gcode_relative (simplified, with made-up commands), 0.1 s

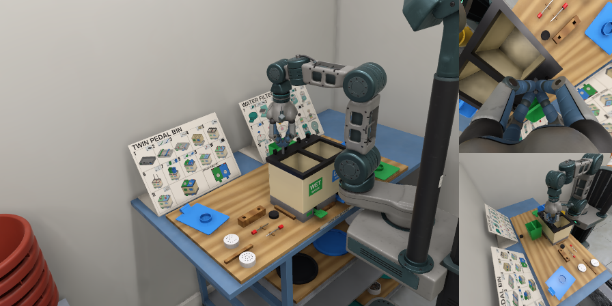R 491 119 266, 0 0 -100, 100 1 0, 4, tips 0 -11 157, 12 0 157, 0 12 157, -11 0 157. Base. Camera -431 1003 926, 72 -50 -48, -61 -79 -10

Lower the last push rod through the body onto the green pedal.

G91 G1 X-0.4 Y0.1 Z-7.9 A0.0 B0.0 C0.0 S0.0
